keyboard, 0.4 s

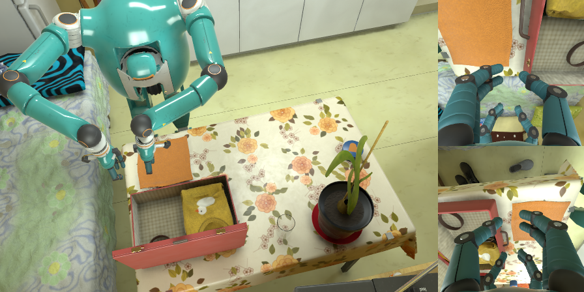R -420 1120 636, 12 99 2, -19 0 98, 28, tips 0 -23 145, 12 22 146, -12 22 146. L -313 1120 655, -11 99 -4, 17 -2 -99, 26, tips 0 22 145, 12 -21 147, -12 -21 147. Base. Camera 1290, -4 84 55, 100 5 0

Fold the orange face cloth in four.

R> d2 f2 w15 L> d11 f2 w17
